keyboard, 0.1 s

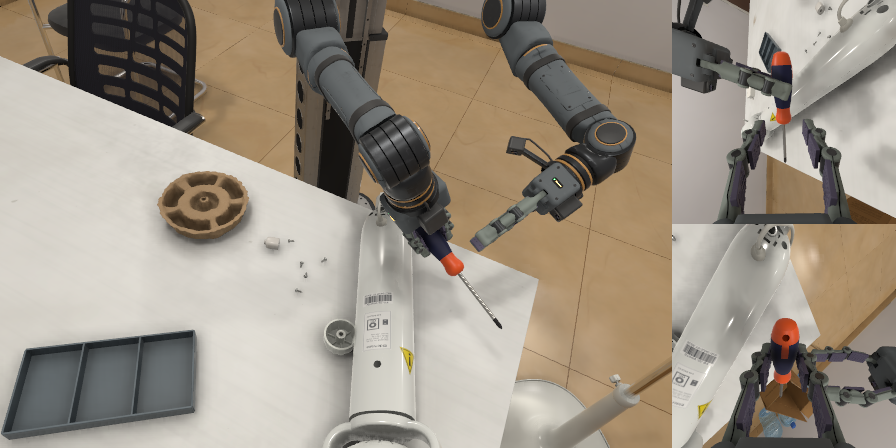R 194 520 450, 44 87 21, 75 -49 44, 30. L 274 509 448, -76 48 -43, 23 83 51, 50. Camera 683, 6 74 67, 100 -9 0

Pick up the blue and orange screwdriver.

R> x30 L> a9 f6 s5
